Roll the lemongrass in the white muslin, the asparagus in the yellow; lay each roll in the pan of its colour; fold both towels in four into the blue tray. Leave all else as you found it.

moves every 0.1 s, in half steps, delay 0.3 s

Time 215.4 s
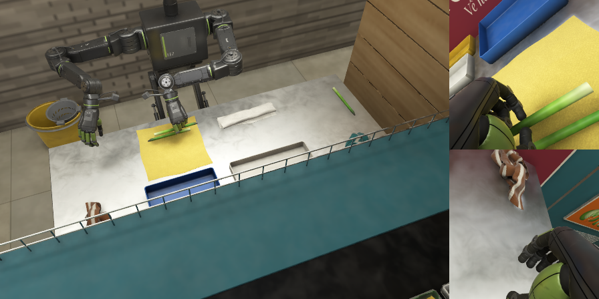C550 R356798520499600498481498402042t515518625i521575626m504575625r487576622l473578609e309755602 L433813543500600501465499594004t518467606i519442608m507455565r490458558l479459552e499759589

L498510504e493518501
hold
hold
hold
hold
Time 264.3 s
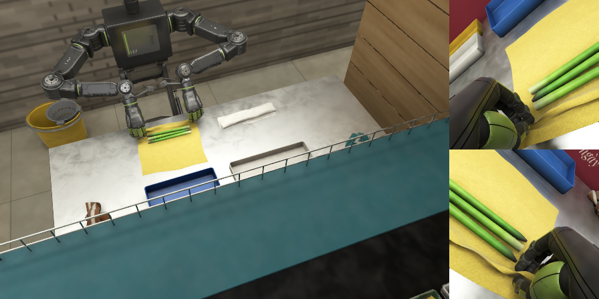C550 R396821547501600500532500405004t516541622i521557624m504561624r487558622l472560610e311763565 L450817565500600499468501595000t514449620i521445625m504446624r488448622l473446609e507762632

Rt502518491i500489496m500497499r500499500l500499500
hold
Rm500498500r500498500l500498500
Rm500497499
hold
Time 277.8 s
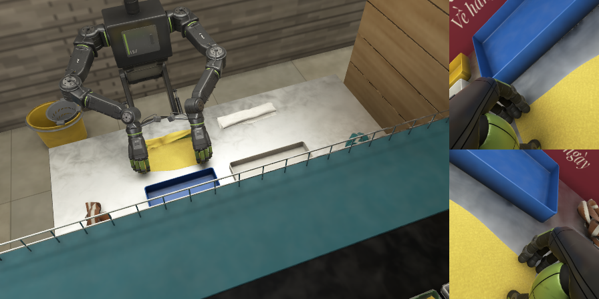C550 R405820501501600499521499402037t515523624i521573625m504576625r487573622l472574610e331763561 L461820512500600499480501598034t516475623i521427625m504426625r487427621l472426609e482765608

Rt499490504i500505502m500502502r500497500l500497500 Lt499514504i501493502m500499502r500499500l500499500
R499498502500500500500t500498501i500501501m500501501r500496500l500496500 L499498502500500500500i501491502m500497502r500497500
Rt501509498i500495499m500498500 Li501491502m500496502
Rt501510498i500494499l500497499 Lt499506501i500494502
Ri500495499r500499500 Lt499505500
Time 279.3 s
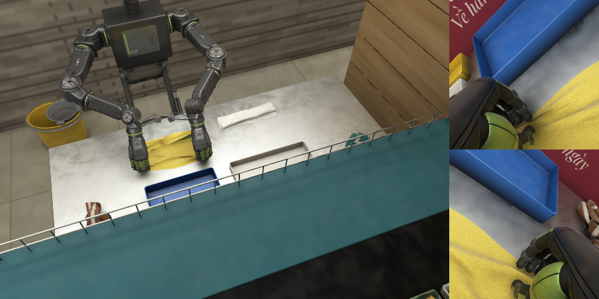C550 R405820501501600498521497402019t515533623i521566625m504567625r487568622l472569609e331763561 L461821511500600499480501598003t517457619i520442623m504436623r487436621l473434609e482765608

R498510504t500490501 Lt499507503i500498502r500503500
Rt500490501 Lt500505502r500503500l500503500
Rt500498501i500498500m500499500r500494500l500495500 Lt500505501m500499501r500502500
R498508504t500510498i500494498m500497499r500493500l500494500 Lt500505501i501495501m500498501r500498500l500498500
Rt501520495i500489497m500495498 Lt499508502i501493502m500497502r500493500l500493500
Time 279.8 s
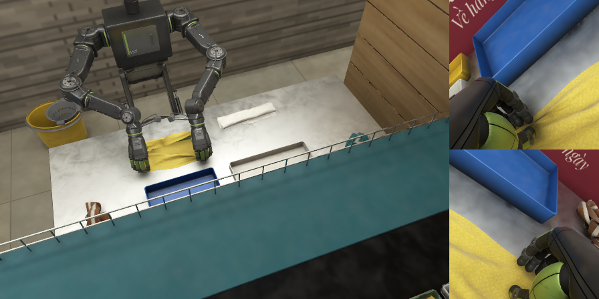C550 R405820501502600498521498402029t515525624i521569626m504568626r487569622l472570609e331763561 L461821511500600498480502598006t516462622i520443623m504439624r487442622l473440609e482765608

Rt502526492i500487496m500494498 Lt499508502i500491502m500496501r500492500l500492500
R500506500t502516495i500492498l500499500 Lt499508502m500495501r500494500l500494500
Rt500503499i500498500r500498500l500497500 Lt499508501i500492501
R501506503t500498501i500500501m500500501r500497500 Lt500508501m500497501
Rt500495502i500501501l500497500 L500510504t500508501i501494501
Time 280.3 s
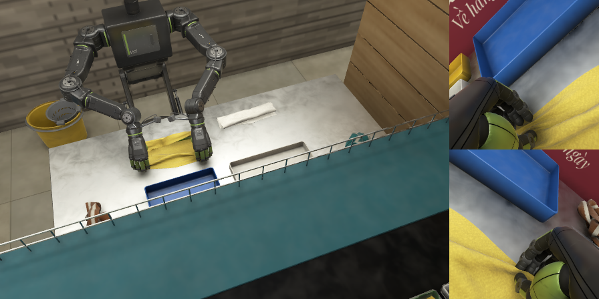C550 R405821501501600498521498402000t516544620i521558623m504561623r487562622l472564609e331764561 L461820511500600498480502598016t515467623i521438625m504436625r487435622l472433609e482765608

Rt500494502i500502501m500501501r500498500 Lt500507502
R501508503t499494502i500503501r500498500l500498500
Rt499495502i500504502m500502502 Lt500498500i500501500m500501500r500505500l500505500
Rt499494502 L500510504t501492498i499505499m500503499
Lt501486496i499508498m500504498
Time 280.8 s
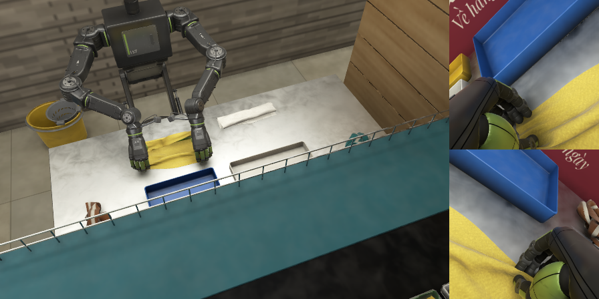C550 R405821501501600497521497402004t516540621i521557623m504560623r487559622l472560609e331764561 L461820511500600498480502598025t515472624i521433625m504434625r487434622l472432609e482765608

Rt500495502i500504501r500502500l500502500 Lt502479493i499511497m500506498
R498510504i500503501r500501500l501501500 Lt502480492i500511497m500506498r500501500l500501500
Rt500501500i500501500m500501500r500499500l501499500 Li500508498m500505499r500502500l500502500
R498508504t501505499i500497500m500499500 L501506503t501488495i500508498m500504500r500502500l500502500
Rt501506498i500496499 L499508502r500503500l500502500
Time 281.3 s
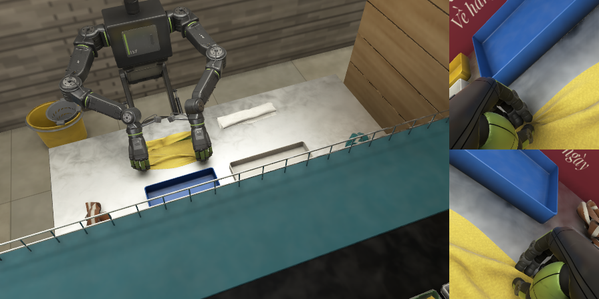C550 R405820501502600497521497402009t515537623i521560624m504561624r487559622l472561609e331763561 L461821511500600498480502598000t516456620i520442623m504440623r487439622l472437609e482765608

Rt501508498i500495499m500498500 Lt501487495i500509498m500503500r500503500l500503500
Rt501514494i500492497m500496499r500499500l500499500 L500510504t501486494i500510497m500503499r500503500l500503500
R498508504t502516493i500491497m500496499 L500510504t501485494i499511497m500503499
Rt502517492i499490496m500496499r500498500l500498500 Lt501484493i499512496m500503499r500502500l500502500
Rt502517492i499489496m500496499 Lr500502500l500502500
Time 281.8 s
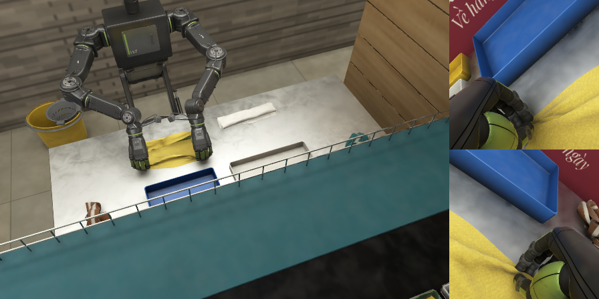C550 R405820501501600497521497402000t516542622i521556624m504559624r487557622l473559609e331764561 L461821511500600498480502598000t517455620i521442624m504444623r487443622l472441609e482765608

R499510502t503517492 Lt502483492i499513495m501503499r500502500
R499510502t503518492r500499500l500499500 Ll501502500
Ri499488496m500497499r500499500 L501510503r500501500
Rm500496499r500499500l500499500 L501510503i500514495
Rt503518491i499487495r500499500l500499500
Rt503519491r500498500l500498500 Lt502483492
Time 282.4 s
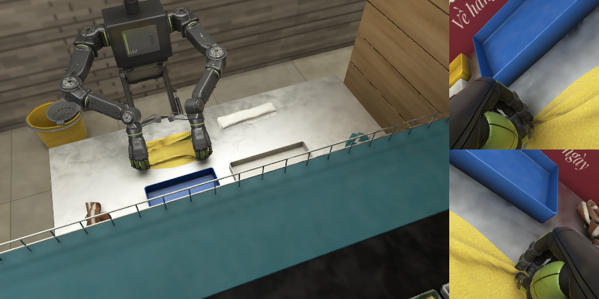C550 R405820501502600497521497402000t515544621i521556624m504555623r487555622l473557609e331764561 L461821511500600498480502598000t516455621i520442624m505447623r487446622l472444609e482765608

Ri500487495m501496498 Lm500503499r500501500
hold
L498508504t502482492
R498504504 L500502504i499514495m500503499l500501500
R499498506 L499494506
R498488508501500503500 L498484508500500500500i499515494m500504499r500501500
R497478510t503519491 L496470512498500499500t502482491i499516494l500501500
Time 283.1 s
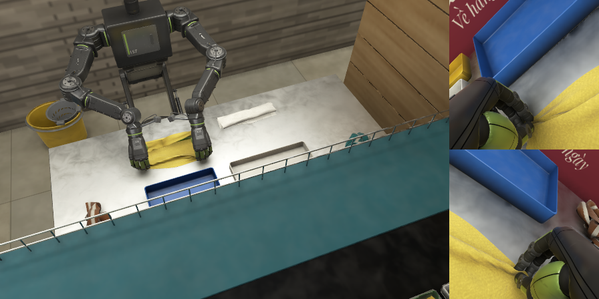C550 R405820501502600497521497402000t515544621i522555624m505555624r487552622l473554609e331764561 L461820511500600498480502598000t517455621i521442625m505447623r487447622l473445609e482765608

R497466510i498487495 L497460514
R497462514497500501500 L496458516498500499500m500503499r500501500
R496462516 L495462518i499515494l500501500
R495468513t503520491i499486495 L495464518m500503499
R497478510m500495498 L494474515t499507504i500504500m500501502r500504500l500504500
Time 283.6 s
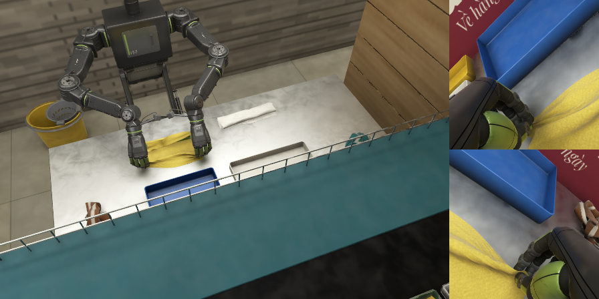C550 R405817502500600498521498402000t515545622i521556625m505555624r487552622l473554609e330761561 L460816513501600498480502598000t516450620i521443625m504449623r487448622l473447609e485762610

R499490506r500499500l500499500 L498486508m500500502r501500500l500499500
Rt504521490i500485494m500494498 Lt499505503i500505500r500499500l500499500
Rr500499500l500499500 L499498502t500499500i499505499m500501500
Rr500499500l500499500 L499498502t500498500m500501500
Ri498485494
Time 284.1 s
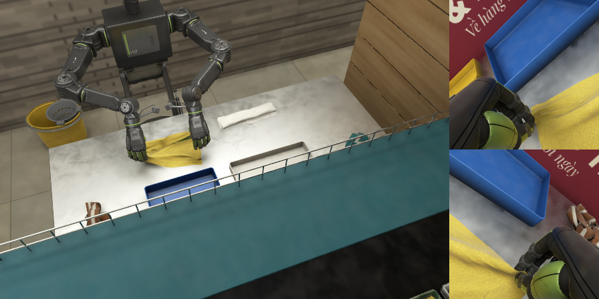C550 R404810505500600497521497402000t514545622i520556625m504555624r487552622l473554609e327758561 L459808516501600498480503598000t516455623i521444626m504450625r488451622l472449609e488759612

Rl500499500
Rr500499500 L501500503t500501500i500501499m500498500r500498500l500497500
Rm501494497 L501502503t500507500i500496499m500492500r500493500l500494500
L501506503t499509501i500495500r500492500l500494500
L498506504t500511500i500493500m500490500r500492500l500493500
L498508504t500507500r500494500l500493500
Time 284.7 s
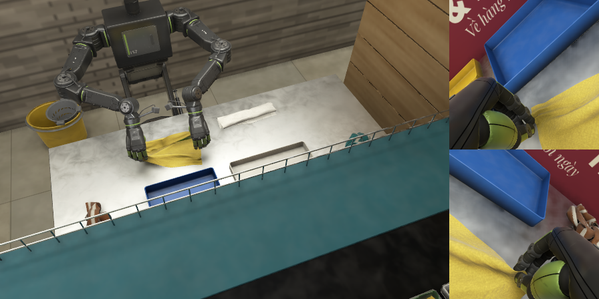C550 R404810505500600497521497402000t515545622i522555625m504554624r487550622l472552609e327758561 L459809516501600498480502598000t516457624i521445626m504449625r487448622l472446609e488759612

L501508503t500508500i500494500m500493500r500493500l500492500
L501508503t500505500i500495500l500494500
L501506503502500501500t500507500i500493500m500493500r500493500l500493500
L498508504
L499508502t500507500i500493500m500493500r500493500l500493500
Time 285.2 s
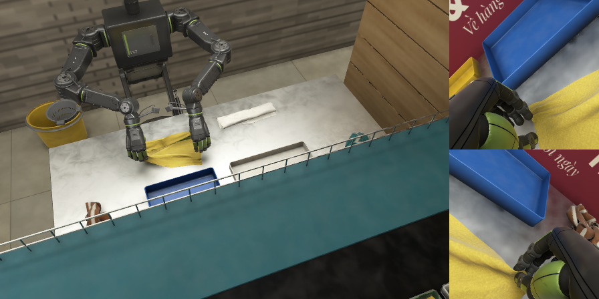C550 R404811505500600497521497402000t515545622i522555625m505554624r487550622l472552609e327758561 L460811516501600498480502598020t515470624i521436626m504436625r487436622l472434609e488760612

L499508502
L501508503t500507500i500494500m500494500r500493500l500493500
L500508504i500496500
L501506503t500506500i500494500m500494500r500494500l500494500
L499506502i500496500
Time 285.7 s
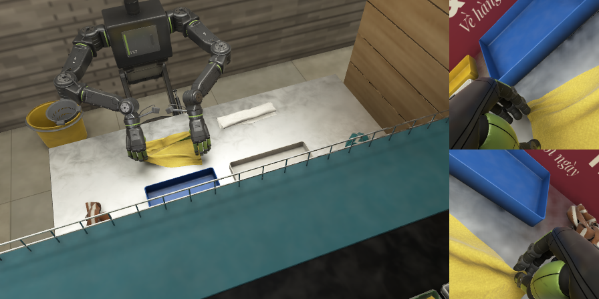C550 R404811504500600497521497402000t515545622i522555625m505554624r487550622l472552609e327758561 L459814516500600499480501598038t515479624i521427625m504427625r487426622l472425609e487761611

L499504502t500504500i500496500m500496500r500496500l500496500
L499504502
hold
hold
hold
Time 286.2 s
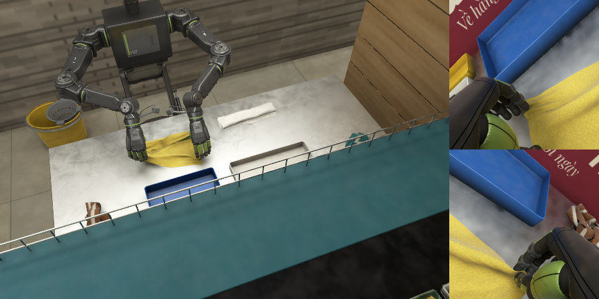C550 R404811504500600497521497402000t515545622i522555625m505554624r487550622l472552609e327758561 L459816516500600499480501598053t515487624i521419626m504419625r487418622l472416609e487762611

hold
L497498501
L496500495
L493502492
L492504489
L492506489
L495510493
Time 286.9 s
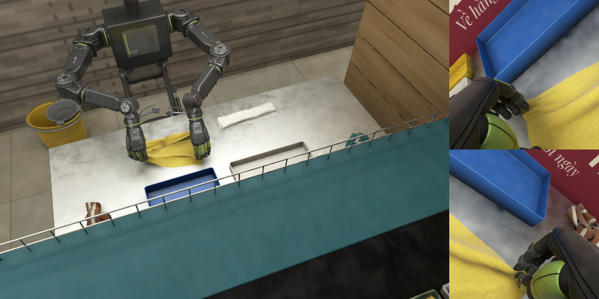C550 R404811505500600497521497402000t515545622i522555625m505554624r487550622l472552609e327758561 L459817516500600499480501598054t515487624i521419626m504419625r487418622l472416609e486762611

L496510498
L499506502500500500500
L499502502
hold
hold
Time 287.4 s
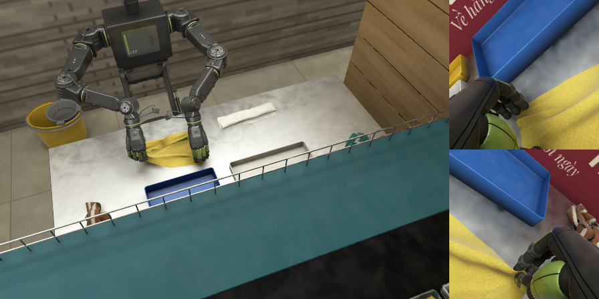C550 R404811504500600497521497402000t515545622i522555625m505554624r487550622l472552609e327758561 L457819513500600499480501598054t515487624i521419626m504419625r487418622l472416609e483764609

L501496503
hold
L501500503
L501504503
L501508503
L499508502
L498510504
Lt501500500
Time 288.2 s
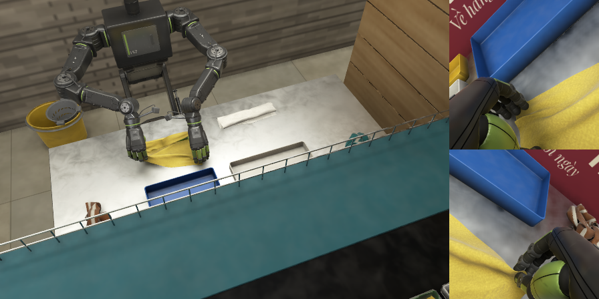C550 R404811505500600497521497402000t515545622i522555625m505554624r487550622l472552609e327758561 L457820513500600499480501598054t515487624i521419626m504419625r487418622l472416609e483764609

L501512503
hold
L500510504
Li500499500
Lt502500501
Lm500499501
Lt502499501i501499500
hold
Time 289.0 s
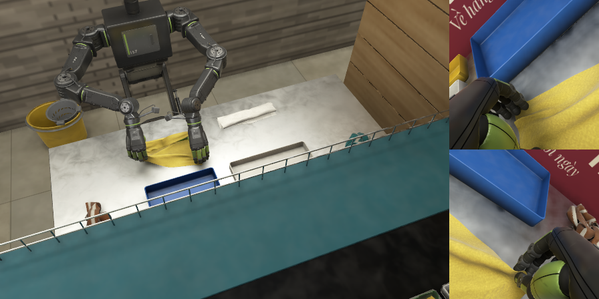C550 R404811505500600497521497402000t515545622i522555625m505554624r487550622l472552609e328758561 L457820513500600499480501598055t514488625i521419625m504419625r487418622l472416609e482765608

Lm500501500r500504500l501504500
Lt501491499i499505500m500503500r500506500l501506500
Lt502481497i499510499m500505499
Lt502473494i499514498m500507498r500503500l500503500
Lt502480496i500512499m500508499r500505500l500505500
Lt500494499i500507500m500506500r500507500l500507500
Lt500503502i500502501r500507500l500506500
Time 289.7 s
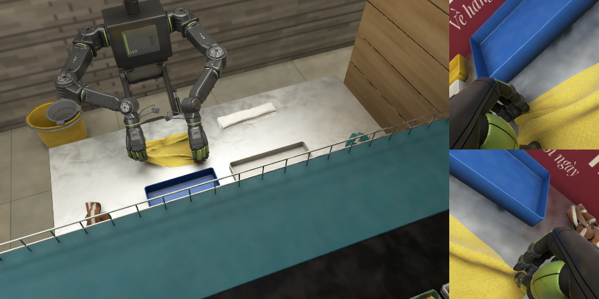C550 R404811505500600497521497402000t515545622i522555625m505554624r487550622l472552609e328758561 L457821513500600498480502598030t516471622i521428624m504424624r487424622l473422609e482765608

L501510507t499507503i500498501m500500501r500502500l500502500
Lt499512503i500494501m500497501r500497500l500497500
L502510505t499514502i500492501m500496501r500494500l500494500
Lt499514502i500492501m500496501
Lt499513502i501493501m500497501
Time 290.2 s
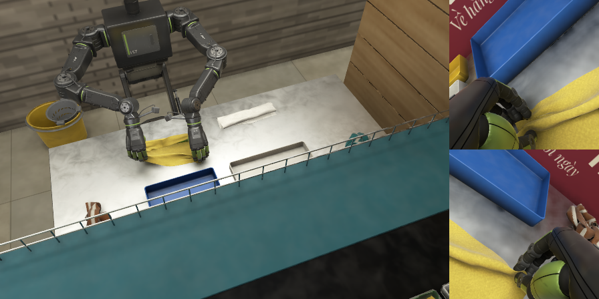C550 R404810505500600497521497402000t515545622i522555625m505554624r487550622l472552609e328758561 L457821513500600498480502598021t516467623i521434624m504429624r487431622l473428609e483765609

Lt500512501
Lt500511501m500498500
Lt500504501m500499500r500503500l500503500
Lt501492500i500504500m500502500r500505500l500506500
Lt501482497i499509499m500505499r500505500
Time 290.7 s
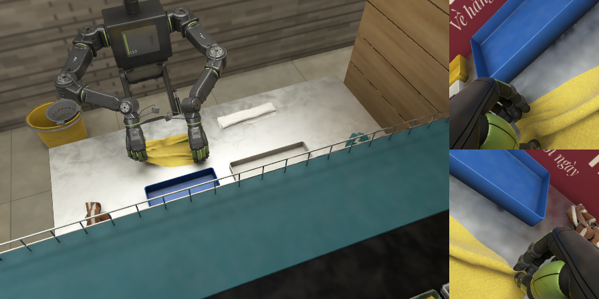C550 R404810505500600497521497402000t515545622i522555625m505554624r487550622l472552609e328758561 L457820513500600498480502598041t515480624i521424626m504426625r487425622l473423609e482765608

L502510505t502473493i499514497m500507498
Lt502476492i499513497m500508498r500503500l500502500
L500508504t501489497i500507499r500504500l500504500
L500508504t500502502i500500501m500502501r500504500l500505500
Lt499508504r500504500l500504500
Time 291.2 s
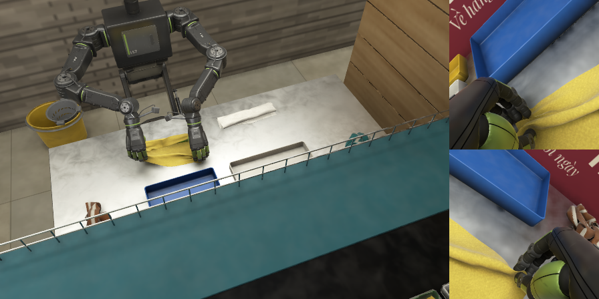C550 R404811504500600497521497402000t515545622i522555625m505554624r487550622l472552609e328758561 L457821513500600498480502598007t517457619i520438623m504433623r487431622l472429609e483765609

Lt499508504i500497502m500500502r500504500l500504500
L500510504t499507503i501496502
L500512504r500502500
Lt500506501i500496501m500498501r500499500l500499500
Lt500509502i500494501m500497501r500496500l500496500
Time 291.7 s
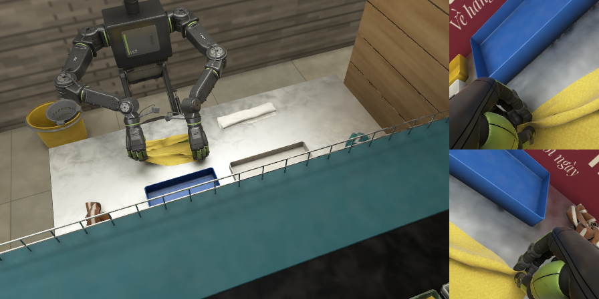C550 R404810505500600497521497402000t515545622i522555625m505554624r487550622l472552609e328758561 L457821513500600498480502598009t516462622i520439624m504436624r487437622l472435609e483765609

Lt499511502i500494501m500496501r500494500l500494500
L502512505t499511502i500494501
Lt499512502i500495501m500496501
L501512507t500506502m500498501r500502500l500502500
L501512507t500498500i500500501m500500501r500505500l500505500
Lt501491498i500504499m500503499
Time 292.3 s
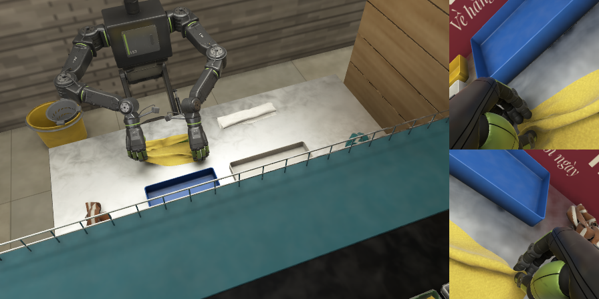C550 R404810505500600497521497402000t515545622i522555625m505554624r487550622l472552609e328758561 L457821512500600498480502598018t515467623i521435624m504434624r487433622l472431609e482765608

L502512505t501485496i500508498m500504499
L502510505t501485495i500508498m500504499
Lt502484493i500509498m500505499r500501500l500501500
L501510507t501488494i500507498m500504499r500502500l500502500
Lt501488495i500508498m500504499r500503500l500503500
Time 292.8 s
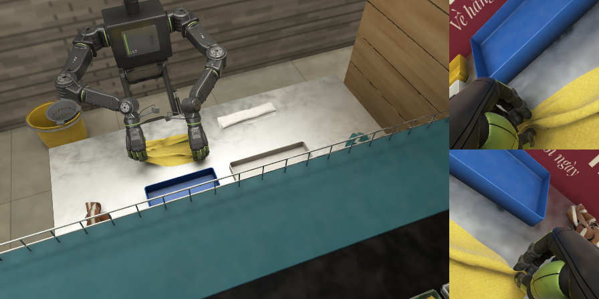C550 R404811505500600497521497402000t515545622i522555625m505554624r487550622l472552609e328758561 L457821513500600498480502598010t516461622i521437624m504436624r487437622l472435609e483765609

hold
L500510504t501487495i499509498m500502500r500502500l501502500
L500512504i499510497m500502500r500502500
Lt502487494i499511497m500503500r500502500l500502500
Lt502486494r500502500l500502500
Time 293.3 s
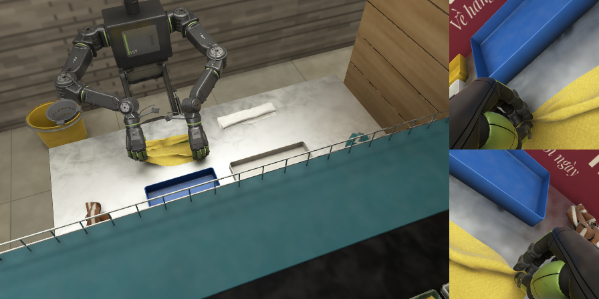C550 R404810505500600497521497402000t515545622i522555625m505554624r487550622l472552609e328758561 L457821513500600498480502598000t516453620i521440623m504442622r487440622l472438609e483765609

Lt502486493m500503499l500502500
Lt502485493i500512496r500502500
L502512505m500503499l500501500
hold
Ll500501500
Lt502484492i499513496
Lm501503499
L500512504r500501500
L501500503500500500500m500504499l500501500
L500502504
L500506504503500499500t502483492i500513495r500501500
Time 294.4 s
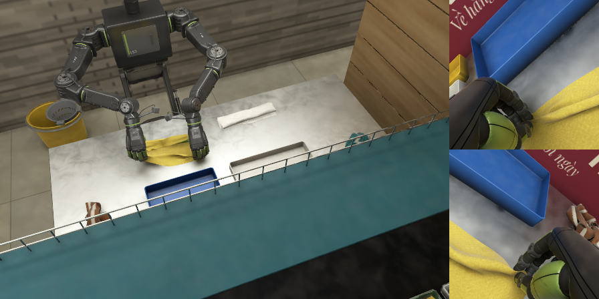C550 R404810505500600497521497402000t515545622i522555625m505554624r487550622l472552609e328758561 L457821513500600498480502598000t516453621i521441624m504444623r487444622l472442609e483765609

L501502507l500501500
L500498509i499514495
L498492508
L499488506t502483491
L499484506
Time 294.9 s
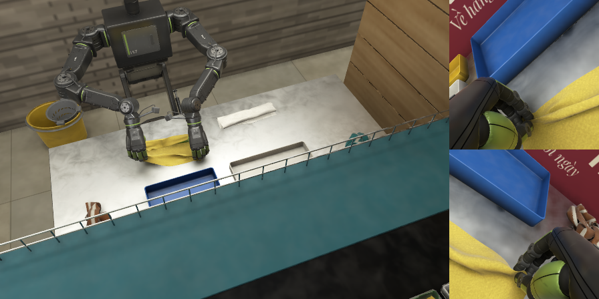C550 R404811505500600497521497402000t515545622i522555625m505554624r487550622l472552609e328758561 L457820513500600498480502598000t516453621i522441625m504445624r487446622l472444609e483764609

L498482508m501504499
L498482508
L498484508t502482491r500501500
L498486508l500501500
L497486510m500504498
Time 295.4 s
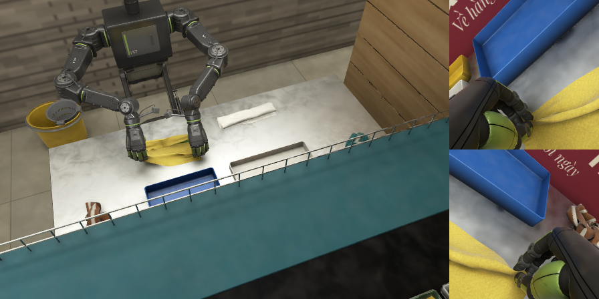C550 R404810504500600497521497402000t515545622i522555625m505554624r487550622l472552609e327758561 L457818514500600499480501598000t516453621i521441625m504445624r487446622l472444609e484763609

L497484510i499515495
L498484508
L498486508
L498488508t503481491i500515494r500501500
L498490508
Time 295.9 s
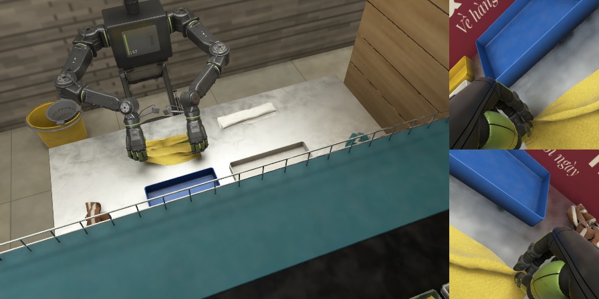C550 R404811504500600497521497402000t515545622i522555625m505554624r487550622l472552609e327758561 L456814516500600499480501598000t516453621i520441625m504446624r487447622l472445609e486761610

L497492505
Lm500505498l500501500
Li498516494
L501498503
hold
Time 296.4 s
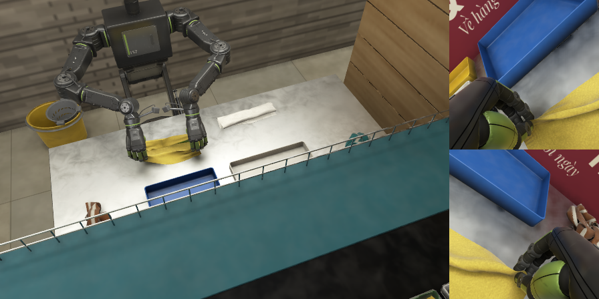C550 R404811505500600497521497402000t515545622i522555625m505554624r487550622l472552609e327758561 L456812517500600499480501598000t516452621i522441625m504445624r487447622l472445609e487760611

R500496504 L500496504t503481491
R499492506 L499492506
R498488508 L500486509
R498482512 L499480511t503481490r500501500
R496478516 L498474512m501506497
R494476520 L496470516
R493476521 L496470521
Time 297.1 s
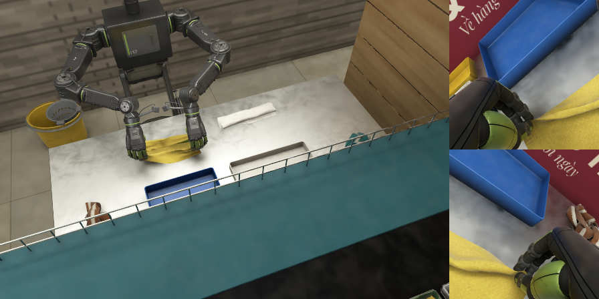C550 R404810505500600497521497402000t515545622i522555625m505554624r487550622l472552609e327758561 L456811518500600499480501598000t516452622i520441626m504445624r487447622l472446609e487759611

R494476524498500499500 L497472523498500499500
R494478529 L496474525
R493478530496498500500 L494476529496500500500
R493480530496498500500 L493480530496498500500
R492484532496500498500 L492482532494498499500
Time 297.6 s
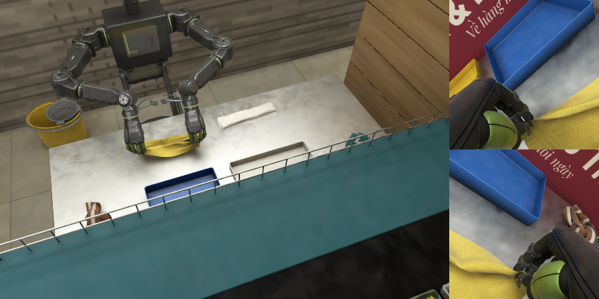C550 R403804510500600496521496402000t515545622i522555625m505554624r487550622l472552609e324755561 L455804522500600498480502598000t516452622i520441626m504445624r487448622l472446609e490756614

R491486534496500498500 L492484532494498499500
R491488534494498499500 L492488532494500499500
R491490534494498499500 L493490535495500497500
R490494536496500498500 L492494537495498497500
R490498536496500498500 L493498535494498499500
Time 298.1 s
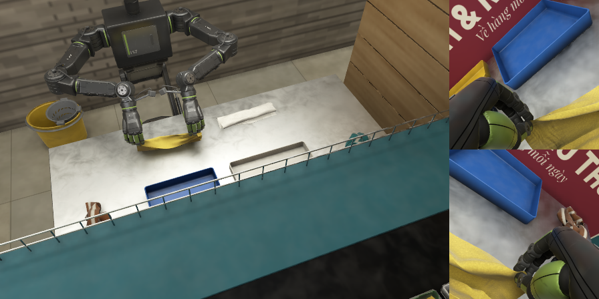C550 R401800518501600493521493403000t515545622i522555625m505554624r487550622l472552609e319753562 L453799530501600493478507597000t516452622i520441626m504445624r487448622l472446609e496754618

R491502534494498499500 L493504535496498500500
R494506533 L491506534496500500500
R492508532496498500500 L491508534496500498500
R492510532 L494510533496498498500
R492512532496500498500 L494512533496498500500
